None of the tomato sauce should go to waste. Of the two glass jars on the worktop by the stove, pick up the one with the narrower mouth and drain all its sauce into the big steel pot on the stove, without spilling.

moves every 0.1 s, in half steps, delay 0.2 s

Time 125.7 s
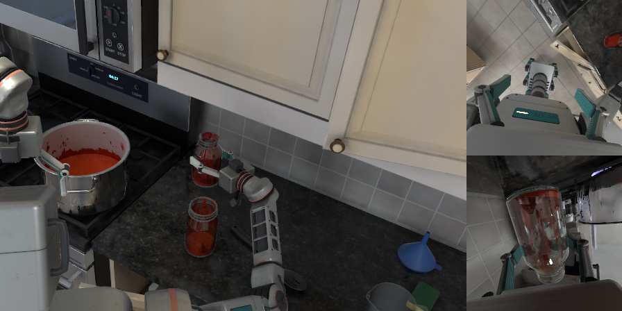C538 R501751577435509575425501434095e548770447 L409688446500600500598500518144e336651414

R394396448502496500500e501476516
R391400452
R387406455500496500500
R382410458500496502500
R375416462
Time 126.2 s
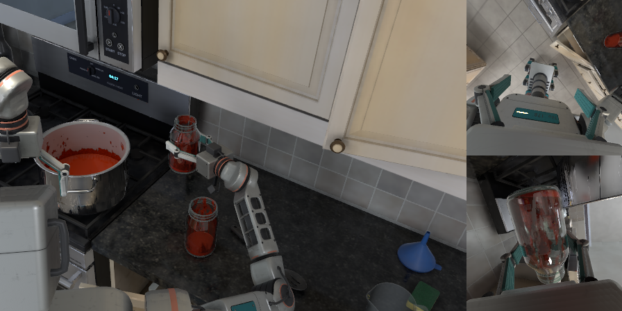C538 R482731566433509574426501433095e551765448 L409688446500600500598500518144e336651414

R370424466502496500500
R367436473504494499500
R369448484507494495500
R382462497515494487500
R402474509523494478500
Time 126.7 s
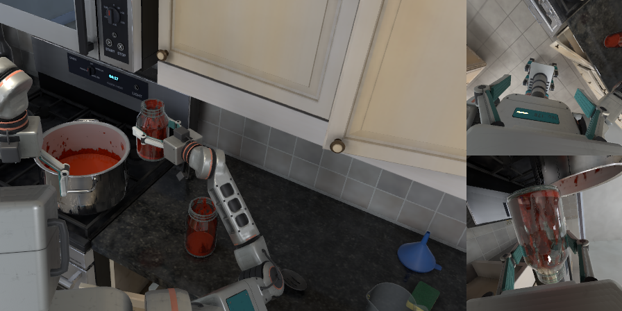C538 R458715559432509572427501431095e543760458 L409688446500600500598500518144e336651414

R427486518530494471500
R448492524535492468500
R464496527538494465500
R472496529540494465500
R476498530538494465500
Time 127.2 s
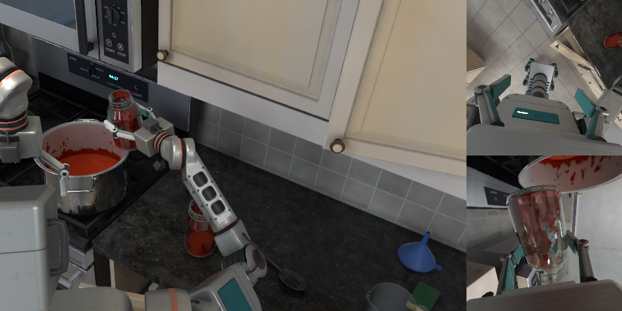C538 R439710561430508571432521430095e532755466 L408688446500600500598500518144e336651414

R478500530538494465500
R481500531538494465500
R482500529540496465500
R482498529540496465500
R482500527540496465500
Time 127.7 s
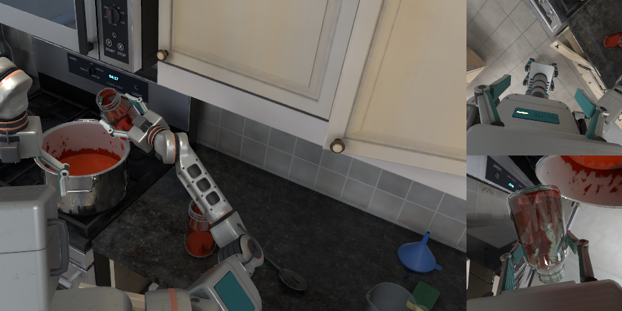C538 R433710567428507569444554437095e530750469 L409688446500600500598500518144e336651414

R484500527540496465500
R485502525540496465500
R485502523540496465500
R485504522538498465500
R486502520537498467500
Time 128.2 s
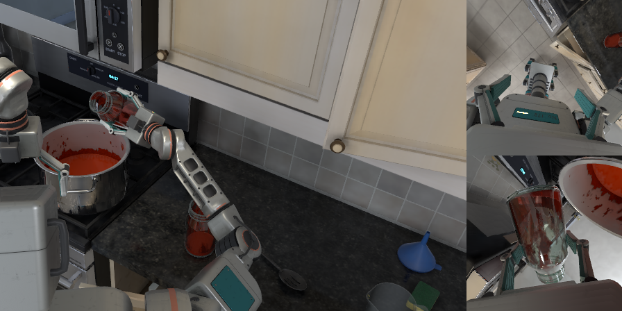C538 R430711573428505569461580454095e527745471 L409688446500600500598500518144e336651414

R489502516537498467500
R489504514535498468500
R491502513532498472500
R492504509530498473500
R493504507527500477500
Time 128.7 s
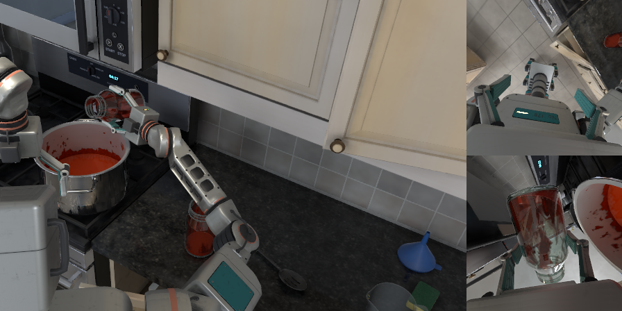C538 R427712577428504569482595476095e526742473 L409688446500600500598500518144e336651414

R493502505522500480500
R495502505520500482500
R495502503518500483500
R496502501517500485500
R496502501517500485500
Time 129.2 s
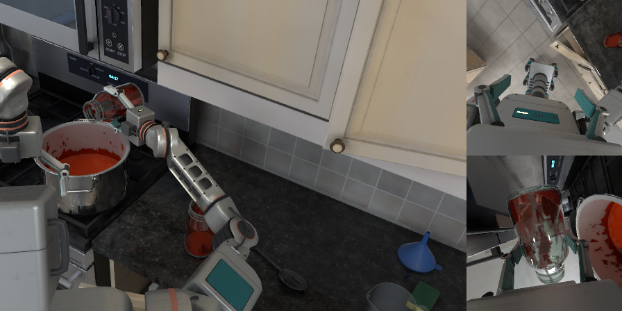C538 R426713578428503569497600493095e525740473 L409688446500600500598500518144e336651414

R496502501517498485500
R496500501517498485500
R496500499517500485500
R496502499515500485500
R495502497517500485500
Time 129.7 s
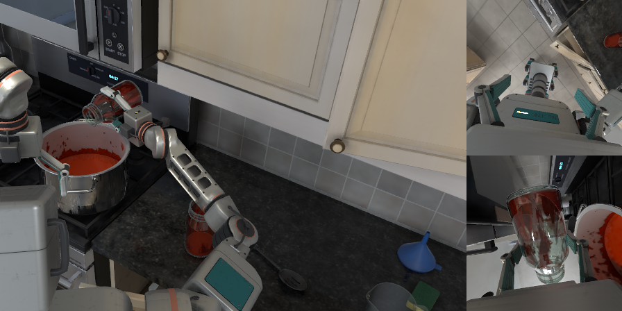C538 R425714579428503569508600504095e525739473 L409688446500600500598500518144e336651414

R495502497517500485500
R496502497517500485500
R496502497517500485500
R496502497515498485500
R495502497515498485500
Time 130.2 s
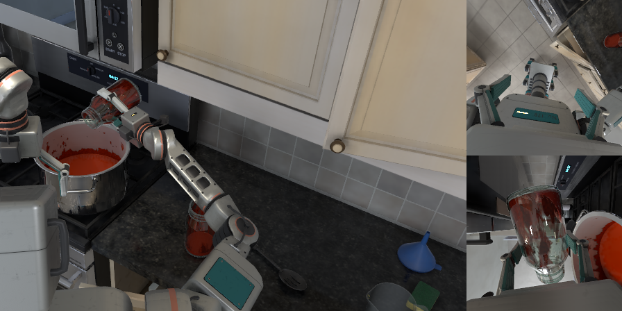C538 R424715579428502569517597515095e525738473 L409688446500600500598500518144e336651414

R495502497517500485500
R495502495517500485500
R495502495517500487500
hold
hold
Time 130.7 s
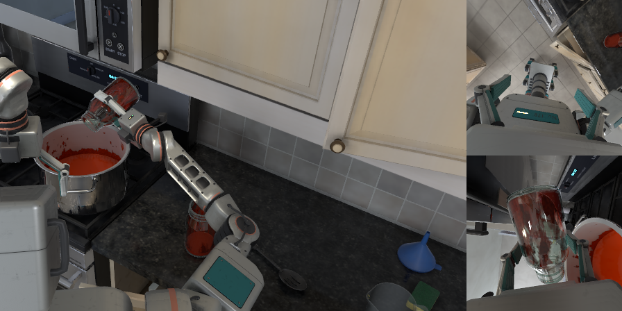C538 R423715578428502569527593526095e526737473 L409688446500600500598500518144e336651414

hold
R500498498502500498500
hold
hold
R500498500502500498500
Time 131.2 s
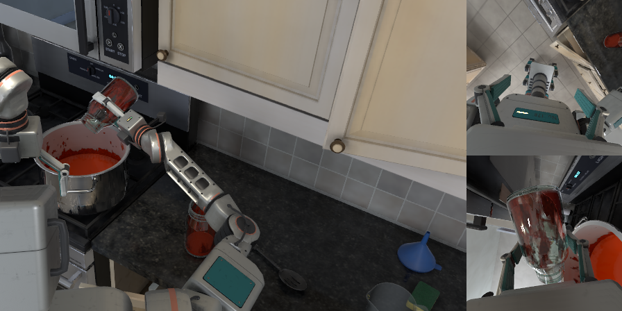C538 R423716578428501569530591530095e526737473 L409688446500600500598500518144e336651414

R498500498505500495500
R497500495510500490500
R495500493515500489500
R495500493517500487500
R495502493517500487500
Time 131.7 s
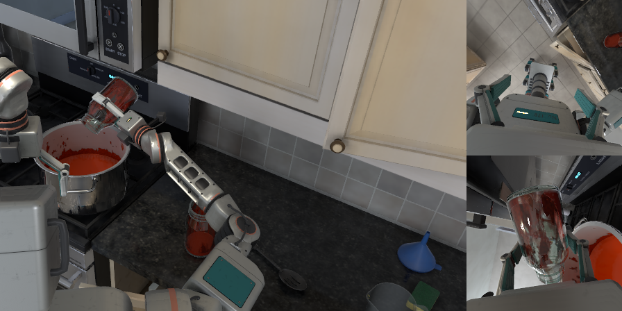C538 R423716578428501569532589532095e526737473 L409688446500600500598500518144e336651414

R496502491517498485500
R494502491517498485500
R494500489517498485500
R494500489517500485500
R494500489517500487500
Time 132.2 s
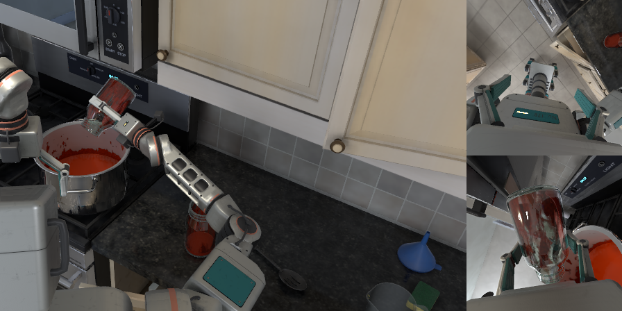C538 R422717576427500569540582542095e527737473 L409688446500600500598500518144e336651414

R494500489516500489500
R496500491514500491500
R496500491512500492500
hold
hold
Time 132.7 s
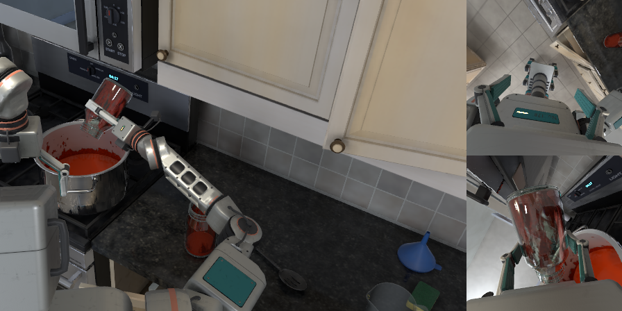C538 R420717574427499569546573550095e527738473 L409688446500600500598500518144e336651414

hold
hold
hold
hold
hold
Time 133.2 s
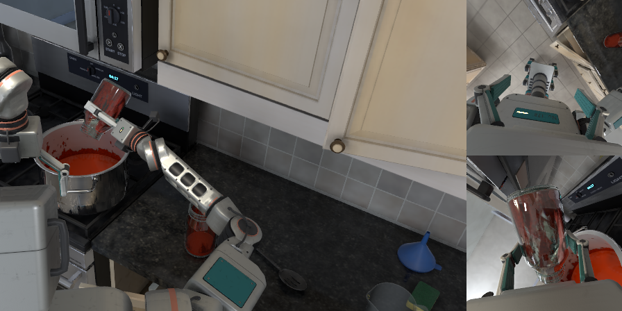C538 R420718574427498569548571552095e528738473 L409688446500600500598500518144e336651414

hold
hold
hold
R500496498502500498500
hold
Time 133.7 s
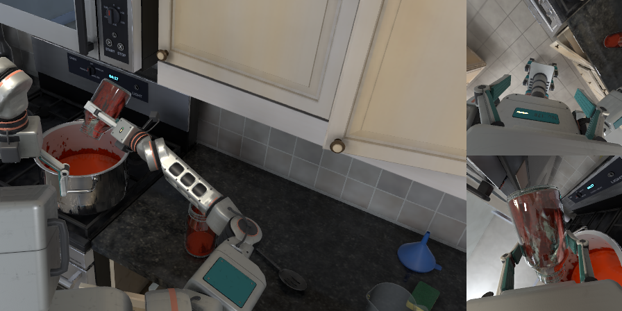C538 R420718574427498569548571552095e528738473 L409688446500600500598500518144e336651414

R499498496505500497500
R497498495507500495500
R495498493509500494500
R495498493509500494500
R496498491509498494500
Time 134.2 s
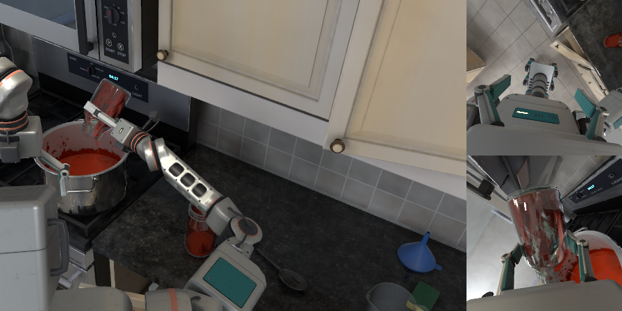C538 R420718573427498569549569553095e528738472 L409688446500600500598500518144e336651414

R496498491510498492500
R498496491510500492500
R496496491510500492500
R496496491512500492500
R496496491512500492500
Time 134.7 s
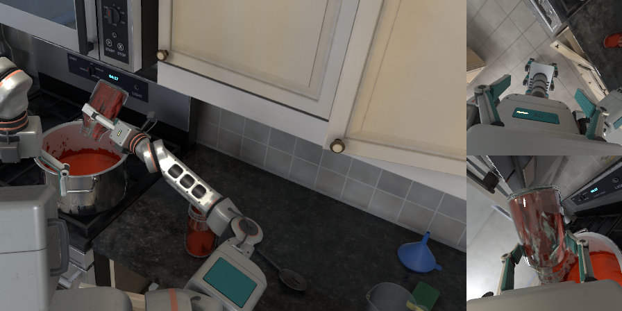C538 R419718572427497568552563558095e528738472 L409688446500600500598500518144e336651414

R496494491511500494500
R496494491509500494500
R496494491509500494500
R496494491510500492500
R496494489512500492500
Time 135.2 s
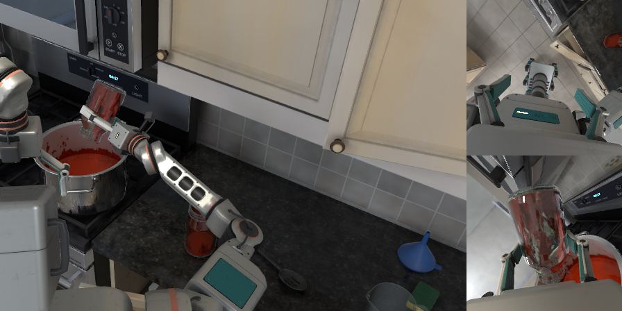C538 R418717570427496568555556562095e528739472 L409688446500600500598500518144e336651414

R496494489512500492500
R496492489512500492500
R496492491510500492500
R496492491510500492500
R496492491509500494500
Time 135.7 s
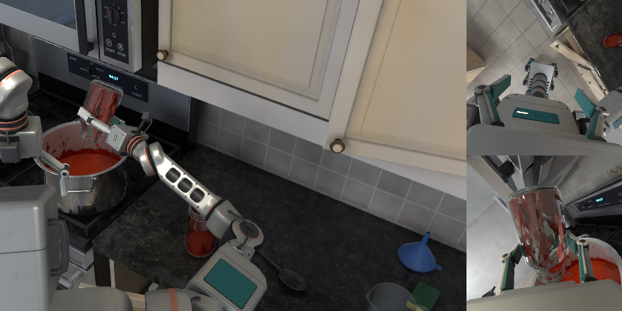C538 R418716569427495568557549566095e529740472 L409688446500600500598500518144e336651414

R496492489509500494500
R496492489509500494500
R496490489510500492500
R496490489512500492500
R496488489512500492500
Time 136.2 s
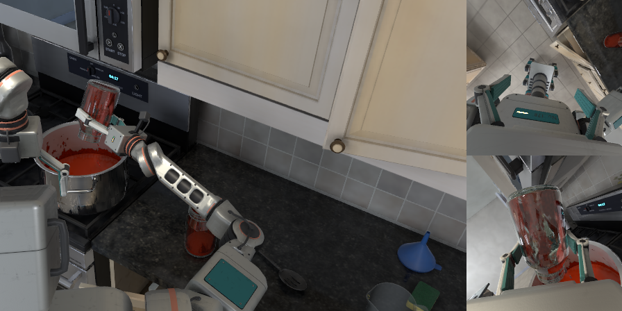C538 R417715567426494567560542568095e529740472 L409688446500600500598500518144e336651414

R496490491512500492500
R496488491509500494500
R496488489510500492500
R496488489509500494500
R496488489512500492500
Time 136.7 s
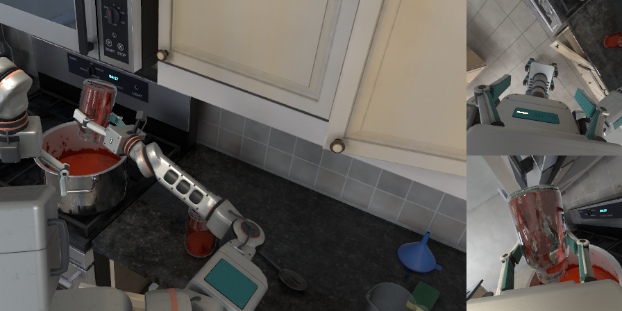C538 R416713565426494567562534571095e529739472 L409688446500600500598500518144e336651414

R496488489512500492500
R496486491510500492500
R496486489509500494500
R496484489509500494500
R496486489509500494500
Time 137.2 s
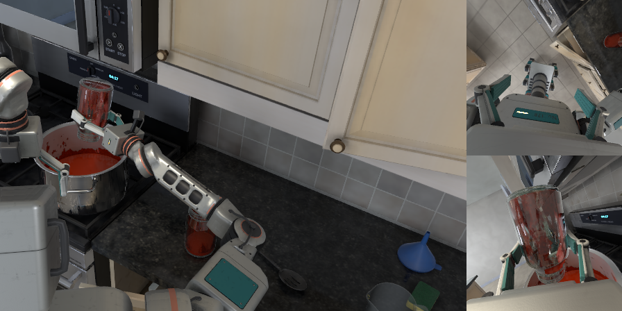C538 R415712563426493567563525573095e530738472 L409688446500600500598500518144e336651414

R496484491510500492500
R496486491510500492500
R496484491512500492500
R496484489512500492500
R498484489509502494500
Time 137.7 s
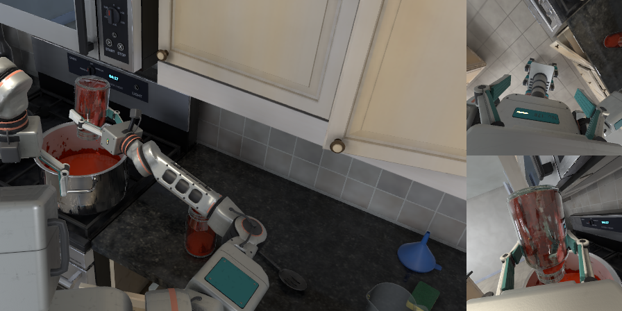C538 R414709561425492566564518575095e530736472 L409688446500600500598500518144e336651414

R498484491507502493500
R498486491507500493500
R497488493507500495500
R497492495505500497500
hold
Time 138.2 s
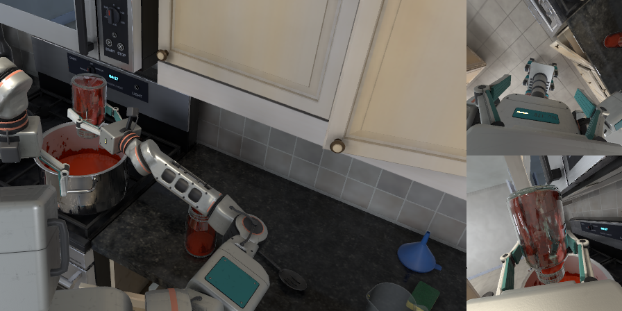C538 R414706559425492566565510575095e531735472 L409688446500600500598500518144e336651414

hold
hold
hold
hold
hold
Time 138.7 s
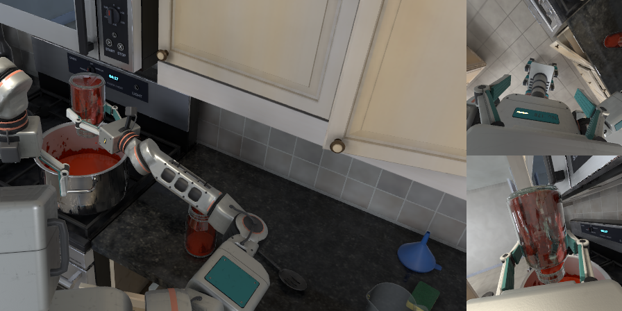C538 R414706559425491566566507575095e531734472 L409688446500600500598500518144e336651414

hold
hold
hold
hold
hold
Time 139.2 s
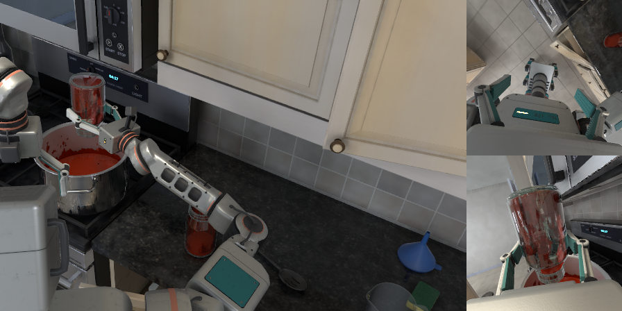C538 R414705559425491566566507575095e531734472 L409688446500600500598500518144e336651414

hold
hold
hold
hold
hold
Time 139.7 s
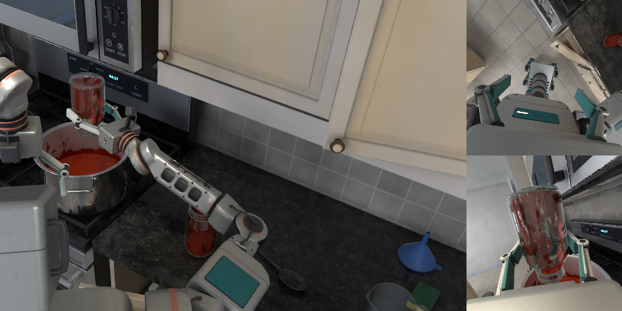C538 R414705559425491566566507575095e531734472 L409688446500600500598500518144e336651414

hold
hold
hold
hold
hold
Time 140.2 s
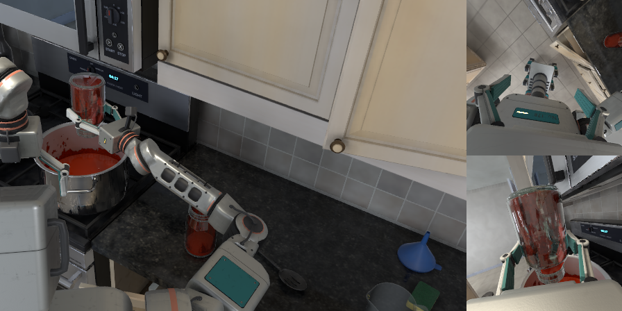C538 R414706559425491566566507575095e531734472 L409688446500600500598500518144e336651414

hold
hold
hold
hold
hold
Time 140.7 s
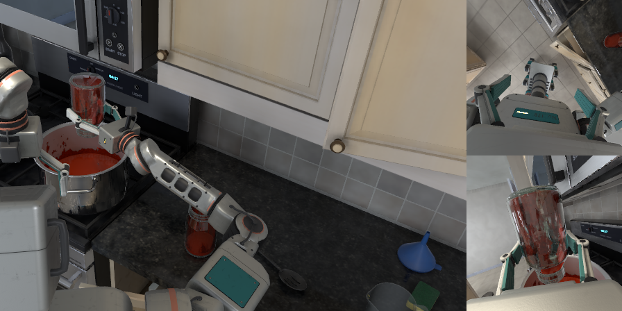C538 R414705559425491566566507575095e531734472 L409688446500600500598500518144e336651414

hold
hold
hold
hold
hold
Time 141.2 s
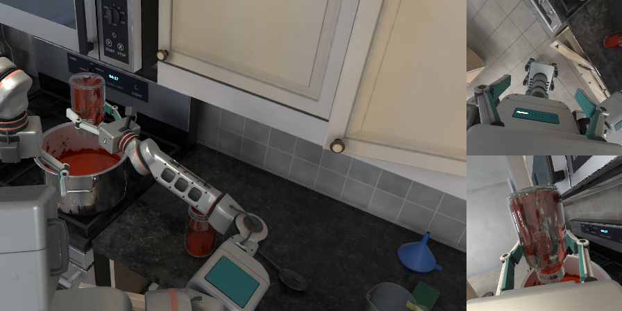C538 R414705559425491566566507575095e531734472 L409688446500600500598500518144e336651414

hold
hold
hold
hold
hold
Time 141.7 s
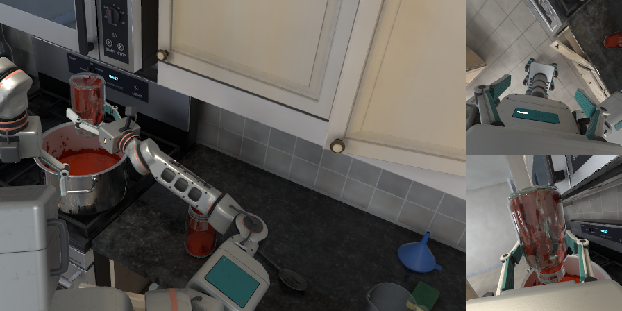C538 R414705559425491566566507575095e531734472 L409688446500600500598500518144e336651414

hold
hold
hold
hold
hold
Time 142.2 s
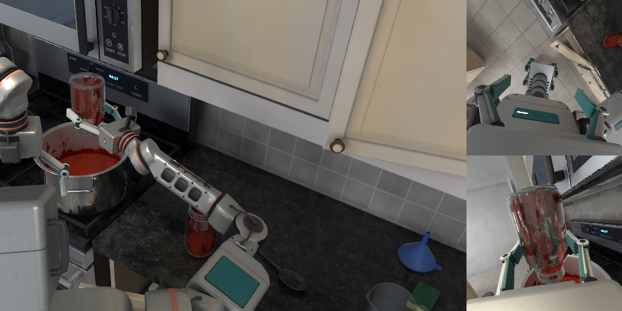C538 R414705559425491566566507575095e531734472 L409688446500600500598500518144e336651414

hold
hold
hold
hold
hold
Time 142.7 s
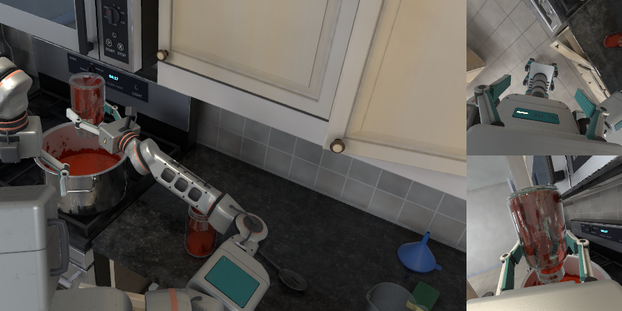C538 R414706559425491566566507575095e531734472 L409688446500600500598500518144e336651414

hold
hold
hold
hold
hold
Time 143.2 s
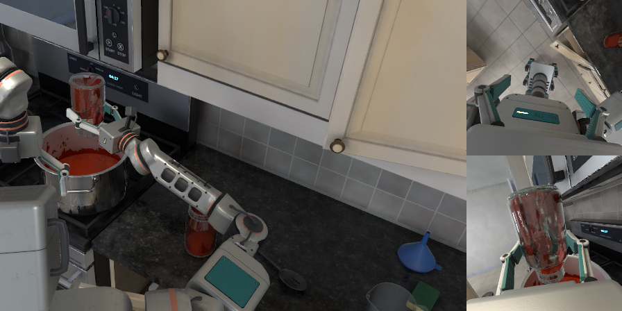C538 R414705559425491566566507575095e531734472 L409688446500600500598500518144e336651414

hold
hold
hold
hold
hold
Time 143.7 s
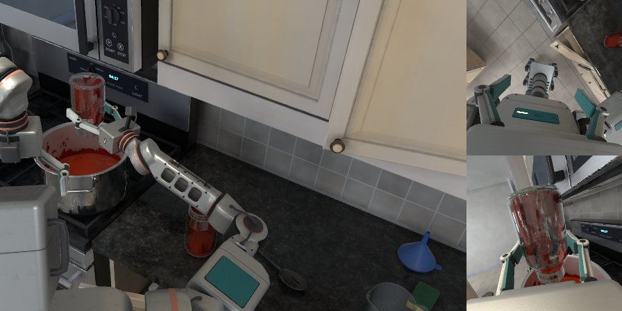C538 R414705559425491566566507575095e531734472 L409688446500600500598500518144e336651414

hold
hold
hold
hold
hold
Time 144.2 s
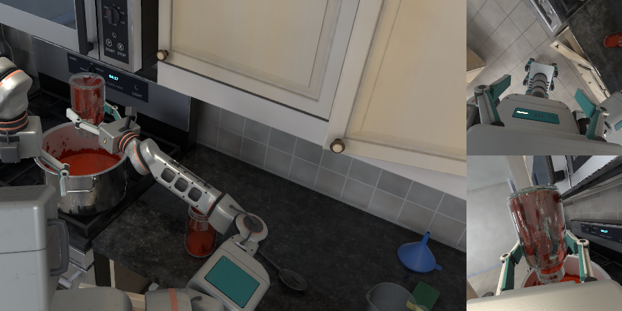C538 R414705559425491566566507575095e531734472 L409688446500600500598500518144e336651414

hold
hold
hold
hold
hold
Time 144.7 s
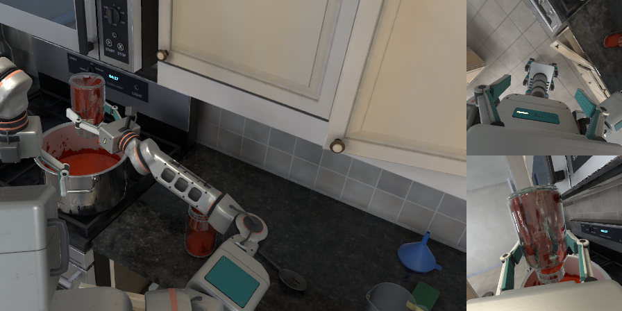C538 R414705559425491566566507575095e531734472 L409688446500600500598500518144e336651414

hold
hold
hold
hold
hold
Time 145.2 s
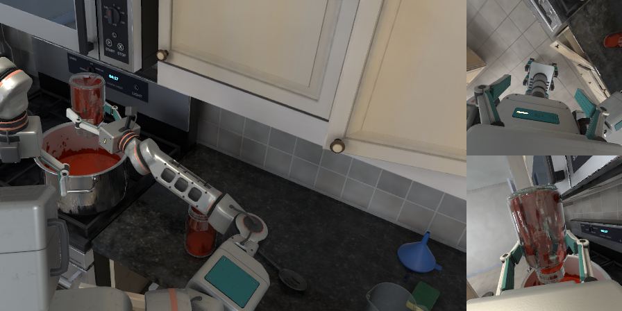C538 R414705559425491566566507575095e531734472 L409688446500600500598500518144e336651414

hold
hold
hold
hold
hold
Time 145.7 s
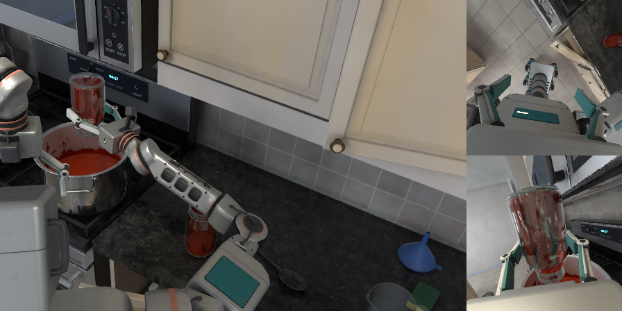C538 R414705559425491566566507575095e531734472 L409688446500600500598500518144e336651414

hold
hold
hold
hold
hold
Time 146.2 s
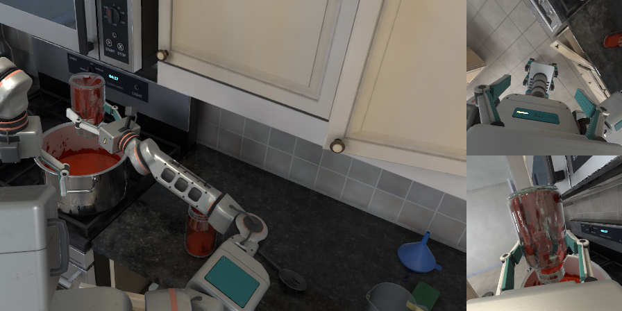C538 R414705559425491566566507575095e531734472 L409688446500600500598500518144e336651414

hold
hold
hold
hold
hold
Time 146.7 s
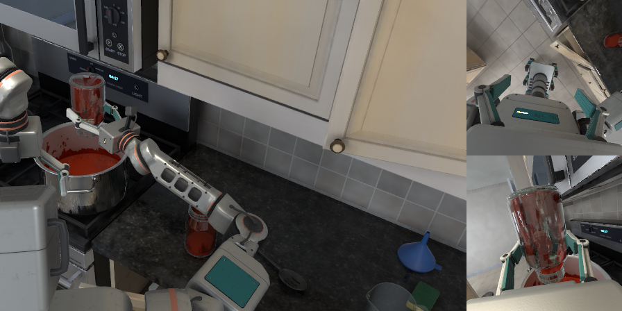C538 R414705559425491566566507575095e531734472 L409688446500600500598500518144e336651414

hold
hold
hold
hold
hold
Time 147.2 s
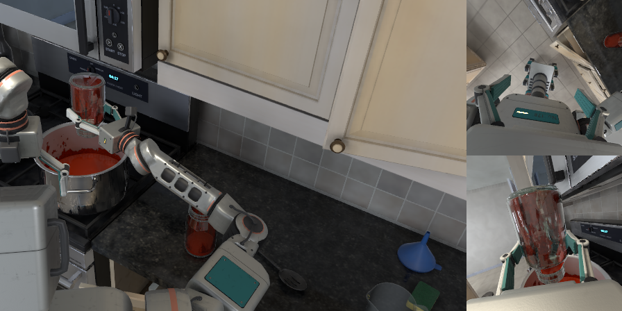C538 R414705559425491566566507575095e531734472 L409688446500600500598500518144e336651414

hold
hold
hold
hold
hold
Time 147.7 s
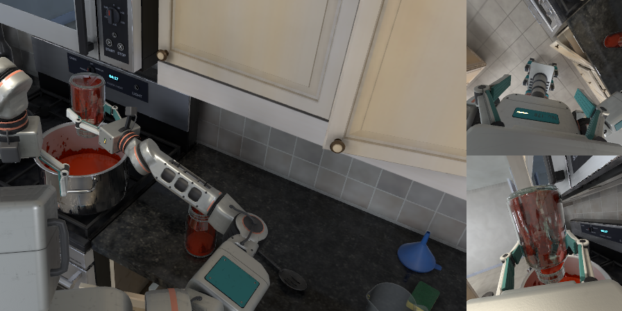C538 R414705559425491566566507575095e531734472 L409688446500600500598500518144e336651414

hold
hold
hold
hold
hold
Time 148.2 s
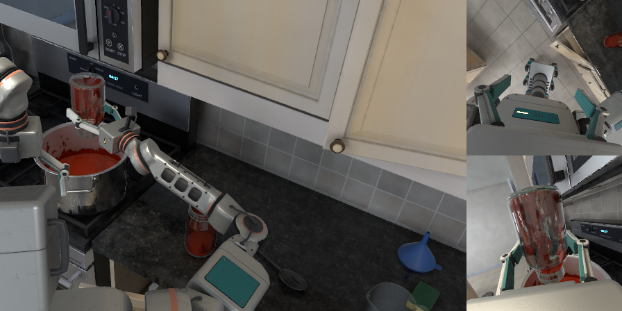C538 R414705559425491566566507575095e531734472 L409688446500600500598500518144e336651414

hold
hold
hold
hold
hold
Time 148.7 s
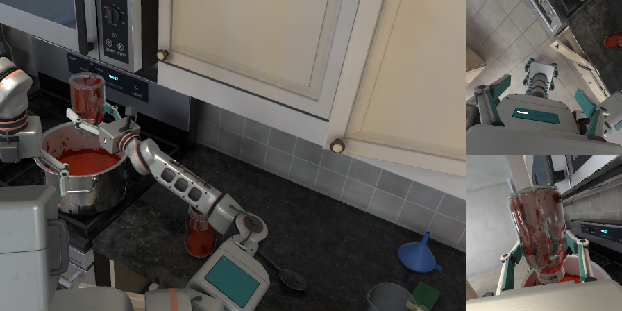C538 R414705559425491566566507575095e531734472 L409688446500600500598500518144e336651414

hold
hold
hold
hold
hold
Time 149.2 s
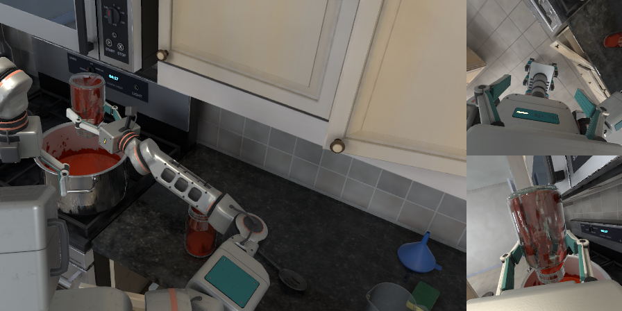C538 R414705559425491566566507575095e531734472 L409688446500600500598500518144e336651414

hold
hold
hold
hold
hold
